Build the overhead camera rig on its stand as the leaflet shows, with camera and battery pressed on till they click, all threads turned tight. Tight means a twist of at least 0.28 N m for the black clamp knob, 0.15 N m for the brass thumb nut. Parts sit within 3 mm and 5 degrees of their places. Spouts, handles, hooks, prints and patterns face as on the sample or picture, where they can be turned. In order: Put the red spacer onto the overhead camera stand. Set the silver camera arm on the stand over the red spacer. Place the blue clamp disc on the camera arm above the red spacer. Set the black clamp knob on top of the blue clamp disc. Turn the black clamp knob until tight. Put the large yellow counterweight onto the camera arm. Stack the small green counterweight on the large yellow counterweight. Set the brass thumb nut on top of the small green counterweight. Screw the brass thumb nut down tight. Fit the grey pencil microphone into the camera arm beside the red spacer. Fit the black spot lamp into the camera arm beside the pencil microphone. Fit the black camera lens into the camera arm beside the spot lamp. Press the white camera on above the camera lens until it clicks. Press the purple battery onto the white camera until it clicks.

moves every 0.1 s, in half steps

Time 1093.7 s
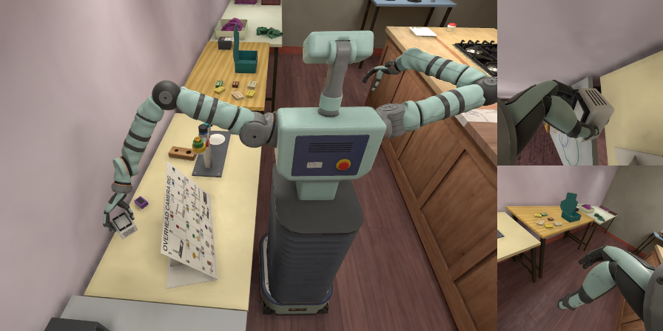C544 R638650532460592495487500599071t513497605i517581605m503581605e695613447 L388698383531588465575500566052t513492605i518427606m503427605e437608439

L502420500
L502444498
L500470498
hold
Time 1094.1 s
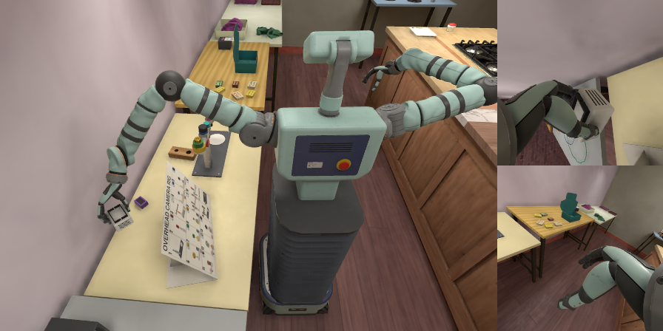C544 R638651532460591495487500599071t513497605i517581605m503581605e695612447 L389689383531588465575500566052t513492605i518427606m503427605e441600438

hold
hold
hold
L502496502498502500500
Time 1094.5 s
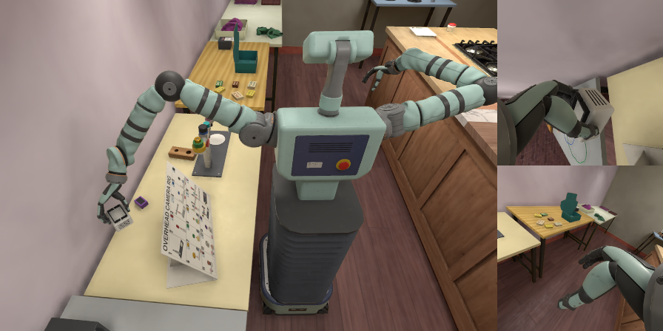C544 R638650532460591495487500599071t513497605i517581605m503581605e695613447 L388689383531588465575500566052t513492605i518427606m503427605e441600438

L504502514498504500500
L504510530498508498500
L506516546496514499500
L508520563494522499500e504494516
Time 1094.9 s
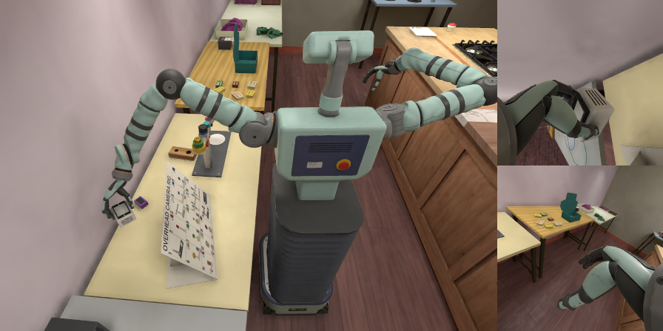C544 R638650532460591495487500599071t513497605i517581605m503581605e695612447 L389692391529587459580501559052t513492605i518427606m503427605e441600440

L509524584494528499500e506492513
L509524612490538499500e508490513
L511518658486558502500e509488509
L506496711482582504500e510486499
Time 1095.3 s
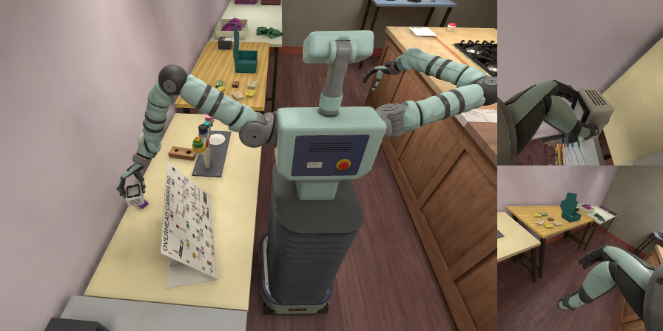C544 R638650532460592495487500599071t513497605i517581605m503581605e695612447 L390697420510582443597505525052t513492605i518427606m503427605e443598443

L501454750481600509500e508486485
L500408760484604514500e510484472
L505368739488596516500e512482466
L513344702490580515500e513482464
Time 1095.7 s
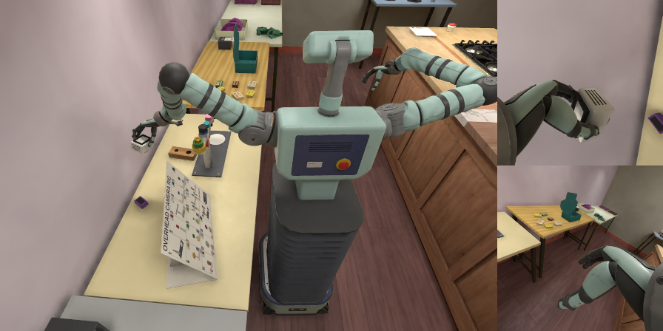C544 R638651533460591495487500599071t513497605i517581605m503581605e695612447 L388675475458573445587514452052t514492605i518427606m503427605e445594438

L521340659494564515500e512486466
L525360614496546513500e509492473
L522386576497532510500e506494481
L516422544499520506500e505498489
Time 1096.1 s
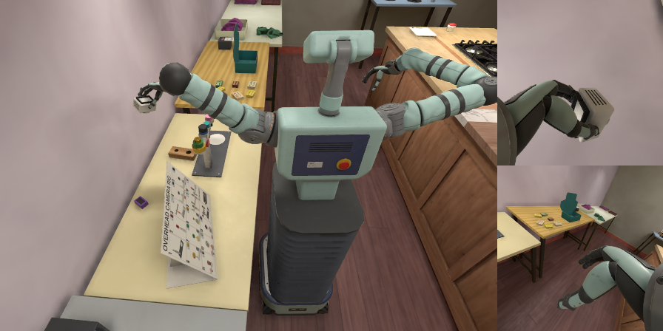C544 R638650532460591495487500599071t513497605i517581605m503581605e695612447 L392647499437566460566519427052t514492605i518427606m503427605e447592433

L509462519
L503488504
hold
L499496496
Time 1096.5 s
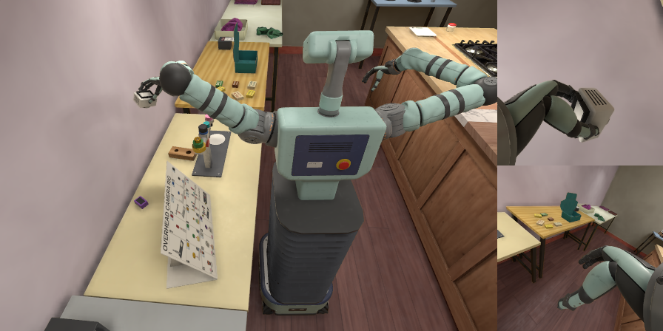C544 R638651533460591495487500599071t513497605i517581605m503581605e695613447 L393645501436566461564519426052t514492605i518427606m503427605e448592432

L501496496500502500500
L504500499
L510512515502506498500
L522538542501516492500e470534516
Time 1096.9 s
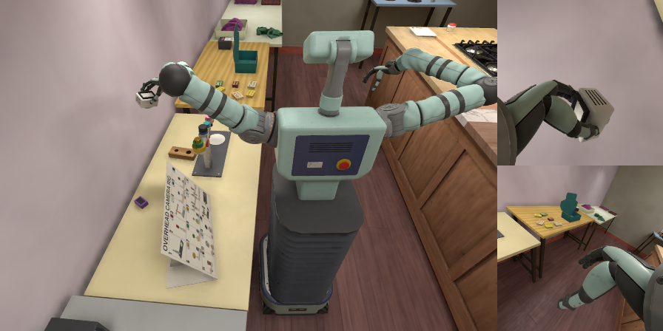C544 R638651532460591495487500599071t513497605i517581605m503581605e695612447 L394647504435567464562519423052t514492605i518427606m503427605e447592432

L542564573502526486500e453560528
L566580602501538480500e449578543
L595586623499548476500e451592559
L622578631499554474500
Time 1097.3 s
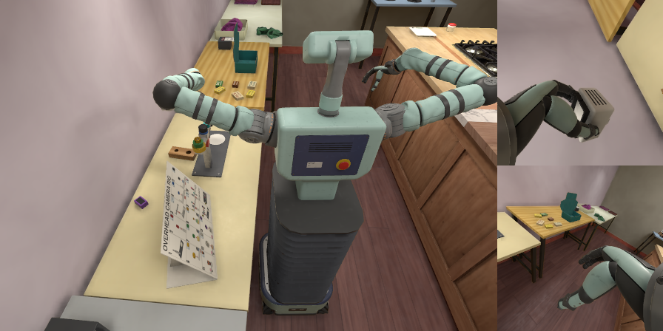C544 R638651533460591495487500599071t513497605i517581605m503581605e695613447 L411666528439577483538510408052t514492605i518427606m503427605e436609442

L640562629497556474500
L646544616495554476500e490598590
L642528596493548481500
L625514574494542485500
